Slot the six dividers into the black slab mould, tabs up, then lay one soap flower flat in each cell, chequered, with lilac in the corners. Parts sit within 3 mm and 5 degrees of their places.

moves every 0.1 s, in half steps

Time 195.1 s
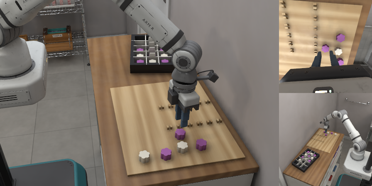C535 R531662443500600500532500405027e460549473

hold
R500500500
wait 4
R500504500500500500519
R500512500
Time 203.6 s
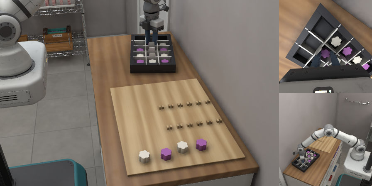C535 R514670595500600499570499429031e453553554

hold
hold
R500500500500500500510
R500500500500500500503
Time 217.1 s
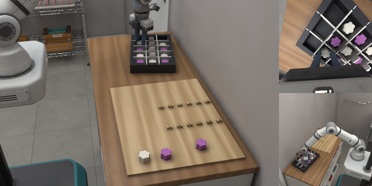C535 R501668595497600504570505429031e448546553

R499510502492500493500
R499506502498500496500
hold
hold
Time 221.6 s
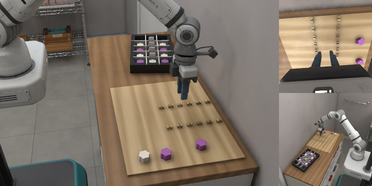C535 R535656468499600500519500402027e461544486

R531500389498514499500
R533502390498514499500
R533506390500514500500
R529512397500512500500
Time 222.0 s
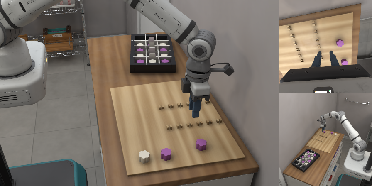C535 R542657445499600500509500400027e465555474

R525520411498508499500
R517524438498504499500
R510522466
R504514489
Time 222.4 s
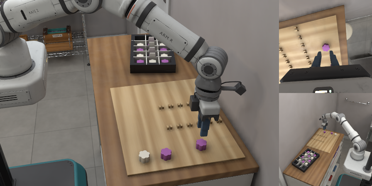C535 R545661431499600500505500400027e468566467

hold
hold
hold
hold
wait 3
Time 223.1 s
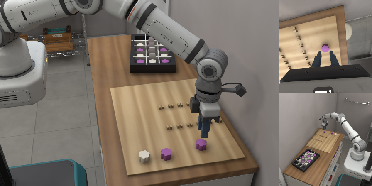C535 R545662431500600500505500400027e468566467

R500504500500502500519
R500512500
R500526500
R500538500
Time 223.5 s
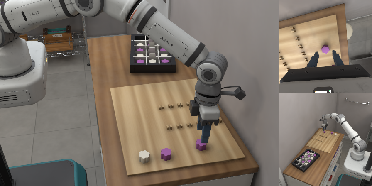C535 R545664431500600500504500400046e468568466

R500538500
R502532501
R500522500
R500514500
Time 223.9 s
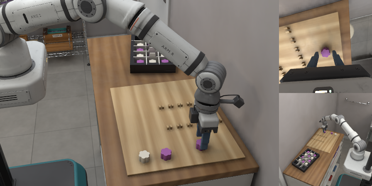C535 R546672431499600500504500400046e470572466

hold
R500502500
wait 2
R500500500500500500481
hold
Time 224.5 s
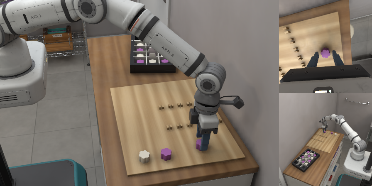C535 R546672431500600500504500400046e470572466

hold
hold
hold
hold
R498496499
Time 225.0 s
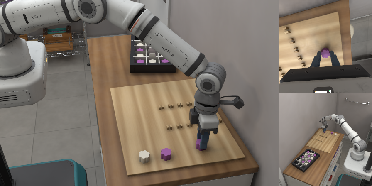C535 R546672431500600500504500400031e470572466

R498492499500500500496
R500482500
R499466502501502498500
R499444511501504498500
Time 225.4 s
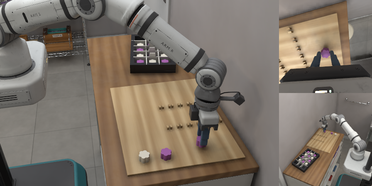C535 R546667431500600500503500400031e469570466

R496422528501508498500
R494424556500510500500
R491444585502512501500
R489472604503514499500
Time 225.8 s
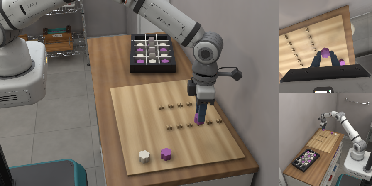C535 R544654444501600500496501400031e466557473

R490490611503516499500
R487496612503516499500
R486498614503514499500
R486500614503514499500
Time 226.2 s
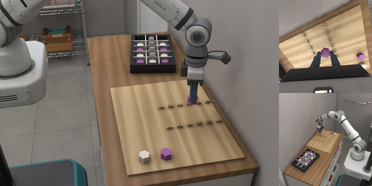C535 R542653468502600502485502401031e463548484

R488500615503516499500
R489500613503516499500
R489498613503516499500
R487500612503514499500
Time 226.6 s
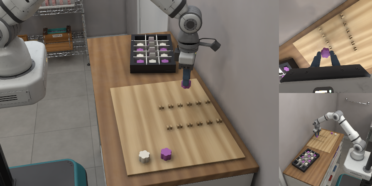C535 R540654491503600503473503404031e462543496

R489500613504514498500
R489500613504516498500
R489498613503516499500
R486498614503516499500
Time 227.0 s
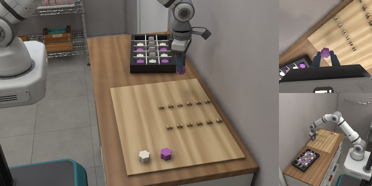C535 R538653515504600504463505407031e460541507

R486500614503514499500
R487500612503514499500
R489500613503516499500
R489500613503516499500
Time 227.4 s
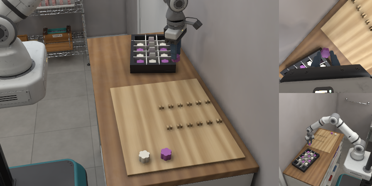C535 R535654539505600505453507412031e458540519

R489500613503514499500
R487498612503514499500
R487498612504516498500
R486500614504516498500
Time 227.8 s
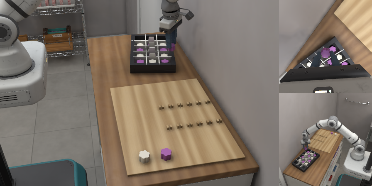C535 R533654562507600506443509418031e457542531

R488500615504516500500
R489500613504514500500
R489500613504514500500
R487502612503514499500
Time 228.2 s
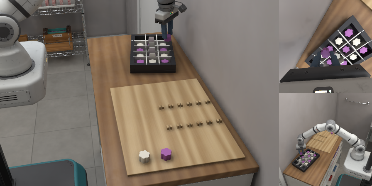C535 R531654586508599507435510425031e456547542

R487502612503514499500
R488508606503512499500
R490512591503508499500
R493516565503506499500
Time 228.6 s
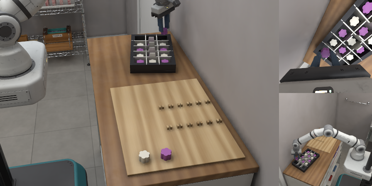C535 R529656606509599508429511430031e455555554

R495514536
R499510513
hold
hold
